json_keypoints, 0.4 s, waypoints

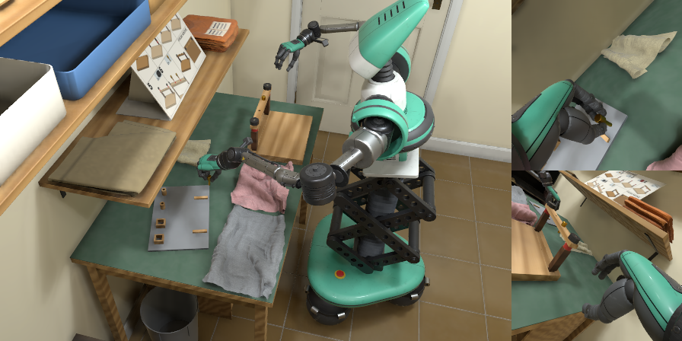R 478 -415 163, 31 40 -86, 52 69 51, 52, tips 15 13 124, 24 81 125, 6 81 125, -10 40 66, -22 39 60. L 607 270 87, 18 -5 -98, -95 25 -18, 8, tips 14 -32 125, 24 -55 126, 6 -55 125, -10 -42 58, -20 -39 53. Base. Camera 133 1469 1286, 18 -72 -67, -97 -25 0
{"right": {"points": [441.6, -463.7, 266.4, 459.5, -440.0, 144.6, 497.2, -390.5, 181.2], "thumb": [15.1, 13.4, 124.4], "index": [24.1, 80.7, 125.3], "middle": [6.5, 80.6, 125.1], "ring": [-9.9, 40.0, 65.8], "little": [-21.7, 39.1, 59.7]}, "left": {"points": [585.4, 275.6, 205.1, 593.3, 273.5, 84.6, 620.0, 266.6, 89.7], "thumb": [14.3, -31.7, 124.8], "index": [24.1, -54.8, 126.5], "middle": [5.8, -54.7, 125.2], "ring": [-9.6, -42.0, 58.4], "little": [-20.4, -38.6, 53.5]}, "base": [0.0, 0.0, 0.000]}

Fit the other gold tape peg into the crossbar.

{"right": {"points": [441.6, -463.6, 266.5, 459.5, -440.1, 144.7, 497.4, -390.4, 181.4], "thumb": [15.4, 13.3, 124.4], "index": [23.9, 81.3, 125.4], "middle": [6.4, 81.2, 125.1], "ring": [-9.9, 39.9, 65.8], "little": [-21.5, 39.1, 59.7]}, "left": {"points": [509.7, 161.3, 281.6, 520.8, 157.6, 161.8, 539.3, 150.8, 165.4], "thumb": [15.7, -38.8, 123.2], "index": [22.6, -48.7, 124.5], "middle": [6.5, -53.5, 124.1], "ring": [-9.7, -41.8, 58.4], "little": [-20.4, -39.3, 53.6]}}
